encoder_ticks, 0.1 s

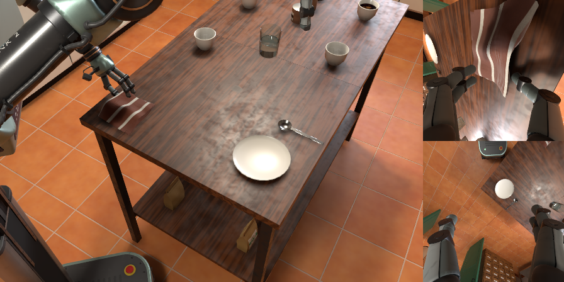R joints 110 -20 6 8 -115 -68, 622 -14 592, 0 0 -100, 0 100 0, 126, tips 0 -75 146, 12 74 147, -12 74 147. L joints -54 64 94 137 -24 -109, 266 431 42, 45 -45 -77, -55 54 -63, 62, tips 0 41 145, 12 -38 146, -12 -38 147. Torso joints 941. Camera 357 -608 951, 13 64 -76, 98 -21 -1
3304,1817,2112,2135,743,1278,126,0,-75,146,12,74,147,-12,74,147,1437,2774,3115,3604,1774,813,62,0,41,145,12,-38,146,-12,-38,147,941

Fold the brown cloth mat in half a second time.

3302,1817,2115,2134,742,1278,126,0,-75,146,12,74,147,-12,74,147,1433,2794,3111,3602,1756,848,61,0,40,145,12,-38,146,-12,-39,147,941
